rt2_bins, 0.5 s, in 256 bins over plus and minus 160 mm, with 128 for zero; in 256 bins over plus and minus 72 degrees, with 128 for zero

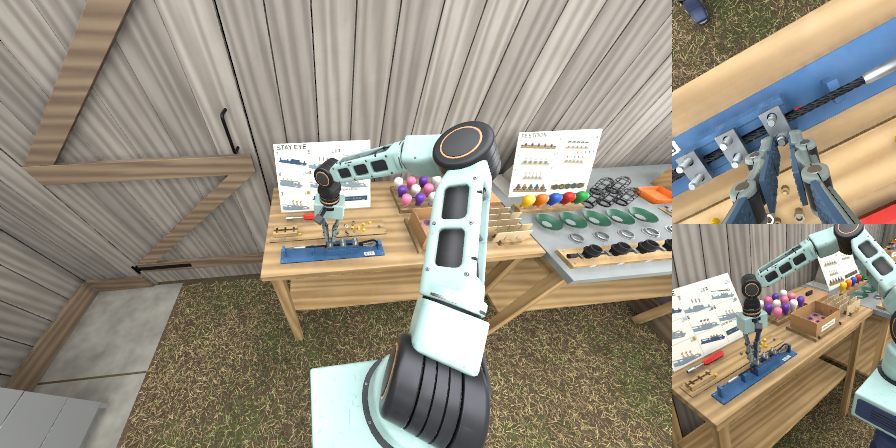R 545 84 80, 1 0 -100, 24 97 1, 12. Base. Camera -1 126 725, 68 -8 -73, -12 -99 0

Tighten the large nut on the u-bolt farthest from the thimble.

0 125 124 128 129 128 57 239 128 128 128
